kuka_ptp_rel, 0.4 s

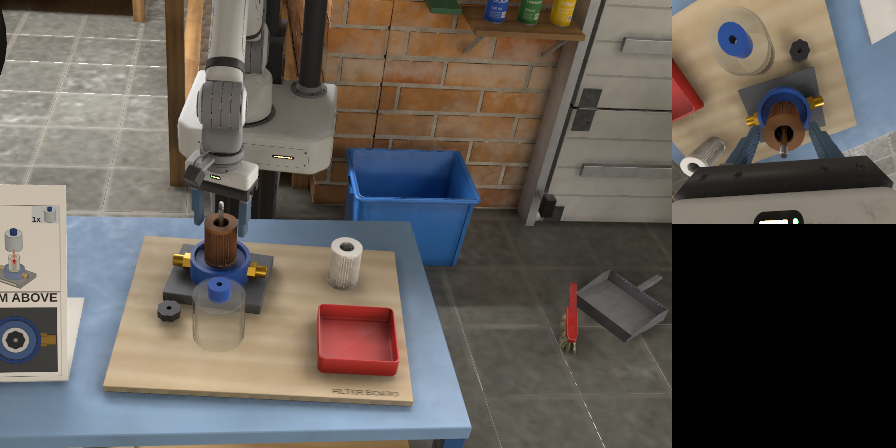R joints -4 28 98 0 53 -160, 602 42 148, 0 0 -100, -26 -96 0, 69. Torso joints 459. Base. Camera 1702 205 972, -81 2 -59, -4 99 10

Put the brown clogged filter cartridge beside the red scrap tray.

PTP_REL {A1 -0.01, A2 0.92, A3 0.64, A4 0.00, A5 -1.55, A6 0.01}
